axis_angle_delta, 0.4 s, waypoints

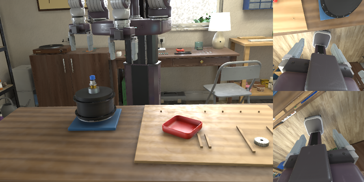R 316 -148 248, 0 0 -100, 0 -100 0, 94. L 426 139 232, 0 0 -100, 0 -100 0, 94. Base. Camera 1321 567 412, -87 -37 -32, -37 93 -4

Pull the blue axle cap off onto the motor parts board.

right position: 0.0 0.0 0.0; rotation: -0.86 -0.51 0.05 0.1
left position: 0.0 0.0 0.0; rotation: -0.58 -0.81 -0.02 0.1
base: 0.0 8.1 -14.3
